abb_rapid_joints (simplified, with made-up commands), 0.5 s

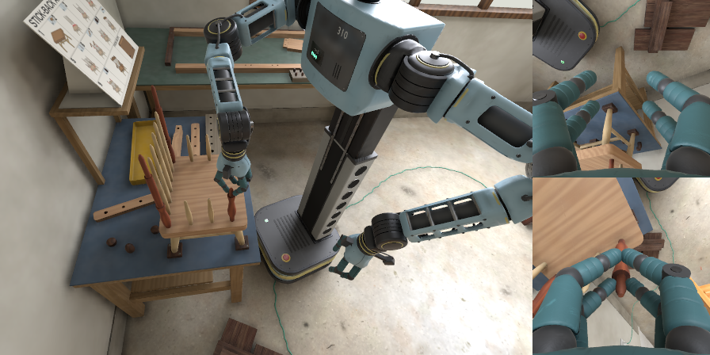R joints 74 -2 -95 75 -105 81 124, 415 94 981, 0 0 -100, -71 71 0, 0, tips 19 -6 131, 19 7 130, -19 12 131, -19 -13 131. L joints 86 111 -146 124 -128 32 73, 198 381 864, 15 -15 -98, 71 71 0, 50, tips 19 33 131, 19 -33 131, -19 -33 131, -19 33 131. Torso joints 844. Base. Camera 580 531 1595, -33 -54 -77, -90 43 9
T_ROB_R: MoveAbsJ [73.7,-2.1,-95.2,75.5,-104.9,81.5,124.4], v10, fine, tool0;
T_ROB_R: g_MoveTo 0.0;
T_ROB_R: Set_thumb [18.6,-6.2,130.6];
T_ROB_R: Set_index [18.6,7.1,130.5];
T_ROB_R: Set_middle [-18.6,11.8,131.1];
T_ROB_R: Set_ring [-18.6,-12.8,131.1];
T_ROB_L: MoveAbsJ [86.3,110.6,-146.1,124.3,-127.7,31.9,73.1], v10, fine, tool0;
T_ROB_L: g_MoveTo 49.6;
T_ROB_L: Set_thumb [18.6,33.1,131.3];
T_ROB_L: Set_index [18.6,-32.7,131.3];
T_ROB_L: Set_middle [-18.6,-32.7,131.3];
T_ROB_L: Set_ring [-18.6,32.7,131.3];
Set_torso [844.0];
Set_base [0.0,0.0,0.0];

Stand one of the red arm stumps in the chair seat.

T_ROB_R: MoveAbsJ [71.9,-2.9,-96.5,73.5,-106.1,79.6,123.8], v40, fine, tool0;
T_ROB_R: Set_thumb [18.6,-3.8,129.2];
T_ROB_R: Set_index [18.6,3.8,129.2];
T_ROB_R: Set_middle [-18.6,4.7,128.6];
T_ROB_R: Set_ring [-18.6,-6.5,128.8];
T_ROB_L: g_MoveTo 49.5;
T_ROB_L: Set_thumb [18.6,33.3,131.4];
T_ROB_L: Set_index [18.6,-32.9,131.3];
T_ROB_L: Set_middle [-18.6,-32.9,131.3];
T_ROB_L: Set_ring [-18.6,32.9,131.3];
Set_base [-0.1,-0.1,0.0];
